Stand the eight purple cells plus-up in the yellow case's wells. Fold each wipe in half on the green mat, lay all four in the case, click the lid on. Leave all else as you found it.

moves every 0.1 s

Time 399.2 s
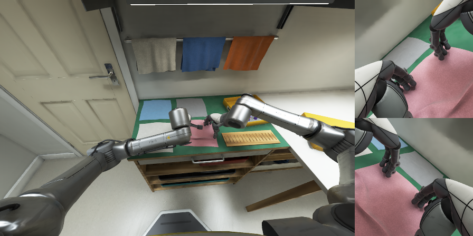C546 R547637355497600499474500596079t511505634i525599636m506601635r489600631e633581291 L513637355504600499480500402079t511497634i525402635m507401635r488400631e425615304 E496545

R499504499t500502500i500499500m500499500 L499503499t500499500i500501500
R499504499t500498500m500498500 L499503499
R499504499 L499504499
Li500499500
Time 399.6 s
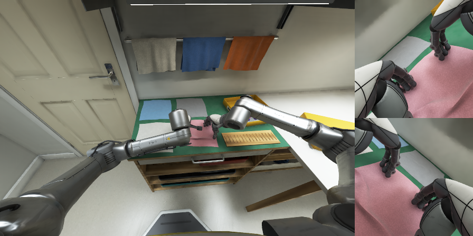C546 R547638355496600499474500596079t511504634i525599636m506599635r489600631e633582290 L513638355504600499480500402078t511496634i525402635m507401635r488400631e425615303 E496545

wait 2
Rt500501500i500499500m500498500r500498500 L499501499t500499500i500502500m500502500r500502500
Ri500501500m500499500r500496500 Lt500496500r500506500
Rt500515500i500493500m500495500r500495500 Lt501485500i499508500m500505500r500506500
Rt501528498i499485500m500491500 Lt501475498i499513500m500508500r500505500
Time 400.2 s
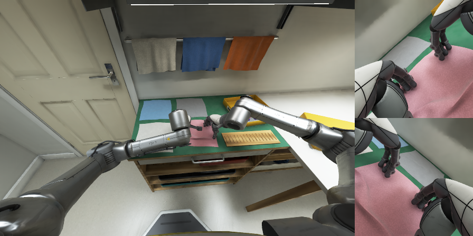C546 R547638355496600500474499596074t511507634i525597636m506599635r489596631e633582290 L513639355504600500480501402072t512492634i525405636m507402635r488405631e425615303 E496545

Rt502534495i499480499m500488499r500497500 Lt501473497i499515500m499511500r500504500
Rt502527494i499483498m500486499r500494500 Lt501482497i500512499m499512499r500506500
Rt500511497i500489498m500485499r500492500 Lt499494499i500508499m500513500r500508500
Rt498499500i500497499m500490499 Lt498502501i500502500m500509500
